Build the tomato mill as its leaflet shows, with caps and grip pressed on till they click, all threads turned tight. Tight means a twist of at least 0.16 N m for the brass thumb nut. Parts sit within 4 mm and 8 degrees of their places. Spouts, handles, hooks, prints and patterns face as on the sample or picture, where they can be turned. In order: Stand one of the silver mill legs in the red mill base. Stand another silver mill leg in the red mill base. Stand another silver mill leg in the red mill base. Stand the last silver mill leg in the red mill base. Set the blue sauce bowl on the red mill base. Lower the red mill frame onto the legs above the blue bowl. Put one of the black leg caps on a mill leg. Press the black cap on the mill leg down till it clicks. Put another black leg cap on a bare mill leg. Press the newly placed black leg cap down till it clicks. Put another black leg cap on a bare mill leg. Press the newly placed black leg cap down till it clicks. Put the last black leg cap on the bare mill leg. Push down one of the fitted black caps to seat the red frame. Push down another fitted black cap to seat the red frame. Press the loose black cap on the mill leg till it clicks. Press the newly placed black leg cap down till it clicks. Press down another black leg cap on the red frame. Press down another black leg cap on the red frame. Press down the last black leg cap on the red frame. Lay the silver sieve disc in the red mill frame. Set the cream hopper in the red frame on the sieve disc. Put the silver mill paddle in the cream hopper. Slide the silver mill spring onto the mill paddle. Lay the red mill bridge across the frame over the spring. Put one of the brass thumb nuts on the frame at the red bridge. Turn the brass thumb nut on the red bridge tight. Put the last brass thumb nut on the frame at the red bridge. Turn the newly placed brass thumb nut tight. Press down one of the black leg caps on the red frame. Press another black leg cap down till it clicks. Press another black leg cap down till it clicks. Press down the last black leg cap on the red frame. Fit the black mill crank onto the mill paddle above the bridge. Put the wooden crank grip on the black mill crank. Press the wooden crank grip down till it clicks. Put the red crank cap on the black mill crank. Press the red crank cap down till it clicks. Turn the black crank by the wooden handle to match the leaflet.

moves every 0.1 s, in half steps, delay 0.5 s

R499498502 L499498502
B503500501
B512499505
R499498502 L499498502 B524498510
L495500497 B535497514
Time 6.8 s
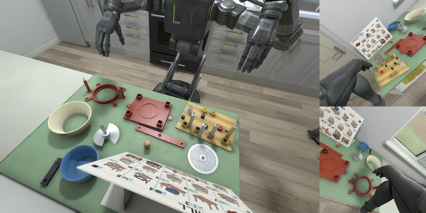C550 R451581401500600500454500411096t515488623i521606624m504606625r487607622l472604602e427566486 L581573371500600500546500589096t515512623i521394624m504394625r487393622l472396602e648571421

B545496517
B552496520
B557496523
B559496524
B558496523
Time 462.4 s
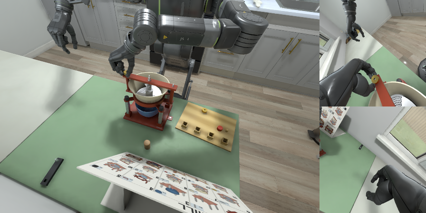C550 R402584402500600500467500406016t515525624i515569625m507544574r490540566l479539560e388543501 L467590369499600500592500460013t505465622i524436625m507437625r490459560l478460555e566546364

L503506499t509501501m500501499r500500502l501501501
L503508502t507501501i499502499m500501500r500501503l501501502
Lt506501501r500501504l500501503
Li500501499m500500501l500501503
Li500502500r500501502
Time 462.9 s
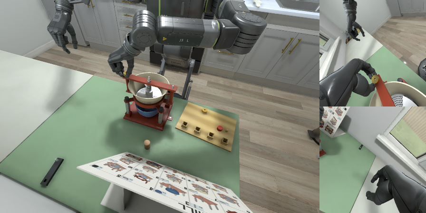C550 R402583402500600500467500406016t515525624i515569625m507544574r490540566l479539560e388543501 L467590368499600500592501460013t506465622i524437626m506438625r490458557l478458552e565546364

Lt505498500i500503500
Li499502500m500501500r500500499l500500499
L507504504t502499500i500501499m500501500r500499499
L507500504t500501500i500499500m500499500l500499500
L507498504i500498500l500500501
L507496504t500503500i500498500m500498500r500500501
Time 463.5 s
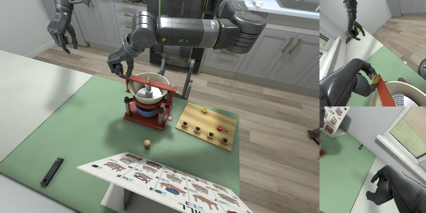C550 R402583402500600500467500406016t515525624i515569625m507544574r490540566l479539560e388543501 L466591367499600500592501460014t508467623i524436625m506438625r490459562l478460556e565546364

L505490503t501503500i500497500m500497500
L503482502t502505501i500496500m500496500
L502474504t506508501i500496500m500495500r500500502l501500501
L501472503t507506501i500498500m500496500l500500502
L502480501t506504501l501501502
L503490499r500500502l500500502
Lt502500500
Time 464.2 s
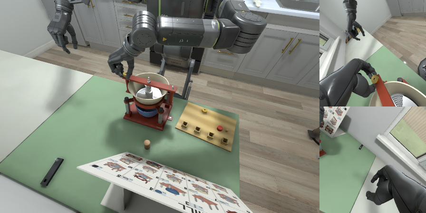C550 R402583402500600500467500406016t515525624i515569625m507544574r490540566l479539560e388543501 L467590368500600500592500460018t505468623i524434625m506436625r490459562l478460556e565546364

Ll500500501
Lr500501501
L503498502500498500500t501496500i500504500m500504500r500501501
L502498501500494500500t501490500i500510500m500509500
L503498499501488503500t501489500i500511500m500512500
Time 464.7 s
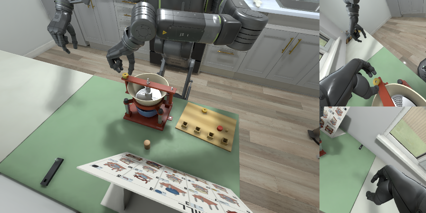C550 R402583402500600500467500406016t515525624i515569625m507544574r490540566l479539560e388543501 L467586368500600500592500460031t513476624i524431625m506430625r490459564l478461559e565543364

L503496499501480503500t501494499i499504499m500503499
L503496499501470503500t500501500i500502500m500501500
L503496499500466504500t499498500i500502500m500502500
L502496497501462505500t501488496i499508498m500507498r500500499l501500499e522478499
L504496498501464505500t500501500i500501500m500501500r499500500l501500500
L501496498500468504500t500500501i500501500m500499500
L502498501501476503500t501491497i499505498m500505498r500500499l500500499
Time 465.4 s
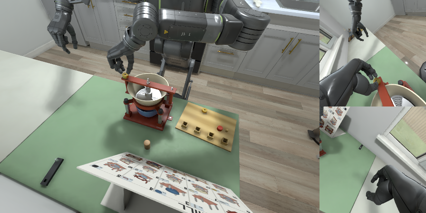C550 R402583402500600500467500406016t515525624i515569625m507544574r490540566l479539560e388543501 L467586367499600501594501467010t516466624i524441625m506440625r490460566l478461559e566543364

L502498501499484502500t500501501i500499500m500501501r500500501l500500501
Lt500494498i500503499m500503499r501500500l500500499
L503498499t499507503i501496502m500497502r500500501l500500501
Lt499504501
hold
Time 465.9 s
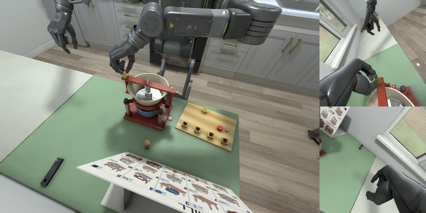C550 R402583402500600500467500406016t515525624i515569625m507544574r490540566l479539560e388543501 L467585367496600500600505495006t515464623i524443625m506442625r490460565l479461559e571538364

Li500499500
L503502502
L505508503
L507514504
L505516503502500501500
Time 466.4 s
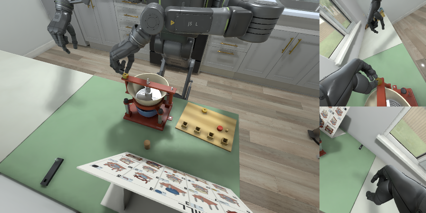C550 R402583402500600500467500406016t515525624i515569625m507544574r490540566l479539560e388543501 L466585367495600500600505502004t515463624i524444625m506443625r490460566l479461559e572537364

L503514502
L503516502
L503522502
L506526501
L508532502t501496500i500501500m500501500
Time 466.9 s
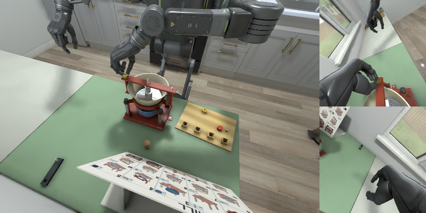C550 R402583402500600500467500406016t515525624i515569625m507544574r490540566l479539560e388543501 L467587367495600500600505502007t515464624i524443625m506442625r490460566l479461560e572538364

L508536502t501492498i499503499m500503499r500500497l500500498
L508538502t502487496i499506498m500506498l501500497
L508538502501500494500t502489496i499506498m500505498r500500497
Lt502492497i500506498m500502499r500500497l501499497
Lt502494498i500505499m500499500r500500497
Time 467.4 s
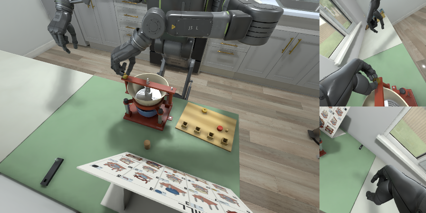C550 R402583402500600500467500405016t515525624i515569625m507544574r490540566l479539560e388543501 L467588367493600500600507503006t514464624i523443625m506443625r490460566l479461560e572539364

Ll500500498
Lt501493498i499505499r500500497l500500498
L509538501501512494500l500500498
L509538501501528494500r500499497l500499498
L507538500501540491500e488528500
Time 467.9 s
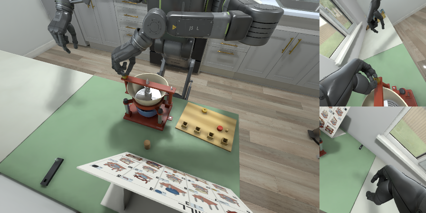C550 R402583402500600500467500406016t515525624i515569625m507544574r490540566l479539560e388543501 L467588367492600500600508503002t514462623i523442625m506448623r490460563l479461557e573540364

L507538500501544491500e481528500
L506538501500544493500t500493498r500499499l500499498
L508538502501544494500
L508538502501546494500
L508538502501546494500t498492498r499499499
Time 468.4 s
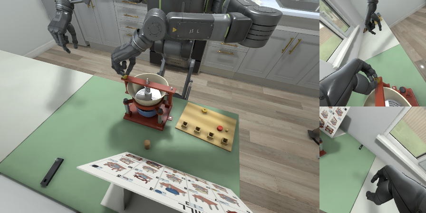C550 R402583402500600500467500406016t515525624i515569625m507544574r490540566l479539560e388543501 L467588367491600500599509493003t516462623i523442625m506447623r490459558l479460553e573541364

L508538502499546495500
L508538502499546495500t496494498i500504499l500500501
L504536500499546497500r500500501
L501534498499544497500i499507498e455516508
L501534498499534497500t498497499r500499500e465512507
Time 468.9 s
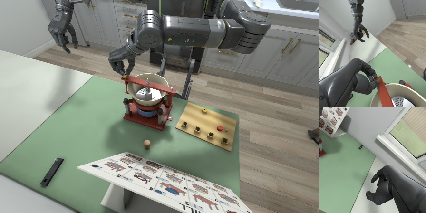C550 R402583402500600500467500406016t515525624i515569625m507544574r490540566l479539560e388543501 L467588367493600503591508460003t520463624i522442625m506447623r490458557l478458551e568546364

Lt499495499i499508498m500500501
Lt499494499m500501501
Lt499493498m500501500
Li499508497l501500499
Lt498497499i499507498m500500501r500500499
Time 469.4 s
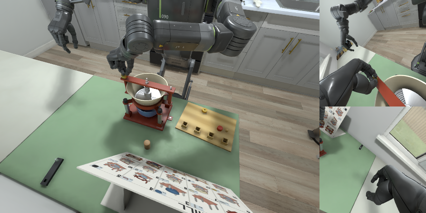C550 R402583402500600500467500405016t515525624i515569625m507544574r490540566l479539560e388543501 L467588367495600504572507431000t518458622i524441626m506448622r490458557l478458552e559549365

L503526499t499500501i499504499m500499502
L501518498
L501510498i499502499m500498502
L499502497t499502501i500501499m500497502l500500501
L499496497t499504501r500500501
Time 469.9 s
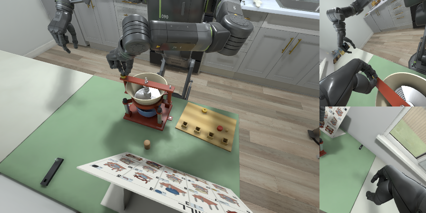C550 R402583402500600500467500406016t515525624i515569625m507544574r490540566l479539560e388543501 L467588367495600504569506428000t517456621i524444625m506448622r490457557l478458551e557549366

L497490498i499500500m500496502r500501503l500501502
L497488501t498504501i500499500r500501504l501501503
Lr500501504l501501503
Lt499503501i501498500m501498501r500502506l501502505
Li500498501r500500504l500501504
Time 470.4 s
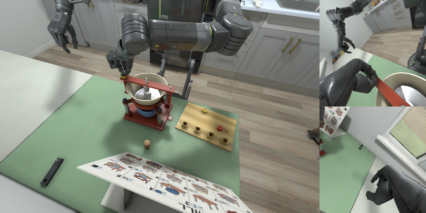C550 R402583402500600500467500406016t515525624i515569625m507544574r490540566l479539560e388543501 L467588367497600504569505428000t517457622i524445625m506448623r490457556l478458551e557549366

Ll500500503
L503498499500498500500t500505500i500495500m500495500r500500502l500500502
L502498501500494500500t500510500i500490500m500489500
L502498501498488499500t500514500i500487500m500486500
L503500502498478499500r500501501l500500501
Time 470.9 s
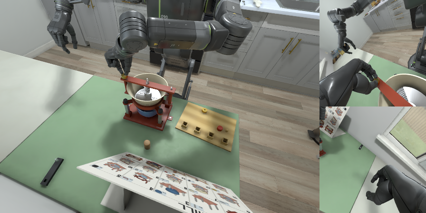C550 R402583402500600500467500406016t515525624i515569625m507544574r490540566l479539560e388543501 L467587367497600504569505428004t515463624i524443625m506444625r490459563l479461556e556548366

L503498502498470499500t500506500
L503498502498464499500e529484494
L502498501497462498500
L502498501498462496500
L502498501499462497500
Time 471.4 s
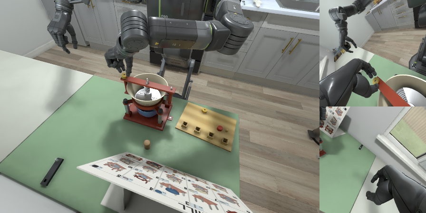C550 R402583402500600500467500406016t515525624i515569625m507544574r490540566l479539560e388543501 L467586367497600503572505431027t515474624i524432625m507432625r490459565l478461559e557548366

L503498502499464497500
L503498502498468499500
L503498502498474499500
L502498501498484499500
L502498501500492500500
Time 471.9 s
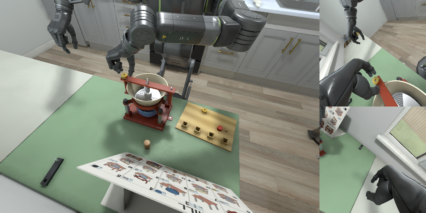C550 R402583402500600500467500406016t515525624i515569625m507544574r490540566l479539560e388543501 L467586367499600501590502456034t515478624i524429625m507429625r490460566l478461560e564544364

hold
hold
L502498501500500500500
hold
L502502501
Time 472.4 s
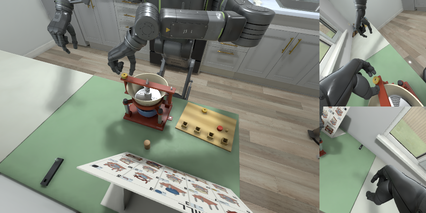C550 R402583402500600500467500406016t515525624i515569625m507544574r490540566l479539560e388543501 L467586367500600500597500476034t515478624i524429625m507429625r490460566l478461560e567541364

L500510500e493498500
L499516502
L497516501500500500500
L499512502
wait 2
Lt500499500i500501500m500501500
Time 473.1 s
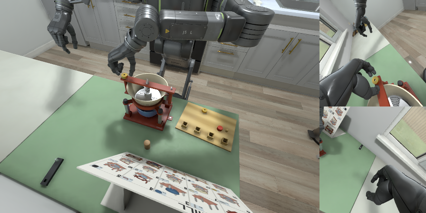C550 R402583402500600500467500406016t515525624i515569625m507544574r490540566l479539560e388543501 L466588367500600500597500477034t515478624i524429625m507429625r490460566l478461560e567541364

Lt500495500i500505500m500506500
Lm500510500
Li500505500m500505500
Lt500496500i500505500m500505500
Li500505500m499500500
Lt500499500i500502500m500501500
Lt501485496i499507498m499508497r500499498l501500498
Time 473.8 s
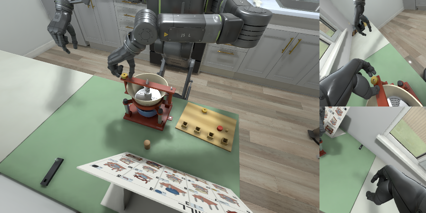C550 R402583402500600500467500406016t515525624i515569625m507544574r490540566l479539560e388543501 L466590367500600500597500477031t515477624i524430625m507430625r490460566l478461560e566541364

Lt503473490i498512495m499514494r500500497
Lt503470488i498514494m499515493l501500497
Li498514495m500515494r500500497
Lt501473490m500514494r500500497l501500497
Lt500476491i498512496m500513494r500500497
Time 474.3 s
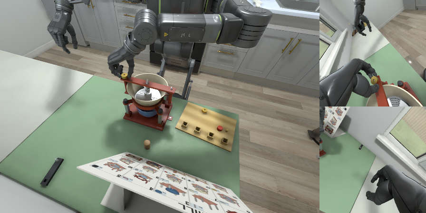C550 R402583402500600500467500406016t515525624i515569625m507544574r490540566l479539560e388543501 L466590367500600500597500477021t515472624i524437626m506436625r490460566l478461560e566541364

Lm499513494r500500497l500500498
Lt500477492i498511497m499512495r500500497l500500498
Lt499479493i498510497m499511496l500500498
L503498499500504500500t499482494i499508497m500509496r500499498l500499498
L503498499500518500500t498490497i499505498m500506498r500499498l500499498
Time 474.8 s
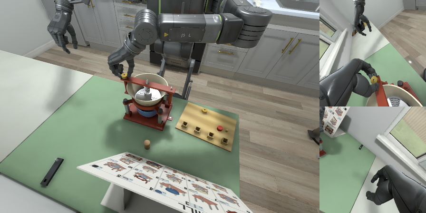C550 R402583402500600500467500406016t515525624i515569625m507544574r490540566l479539560e388543501 L466590367500600500597500477016t517470624i524439625m507438625r490460561l479461556e566541364

L503498499500532500500
L502498501500538500500r499499499l500499499
L502498501500538500500t498487496i499507498m500507497
L502498501500540500500t499486496i499508498r499498499
L502498501500540500500t499485496i499509498l500499500
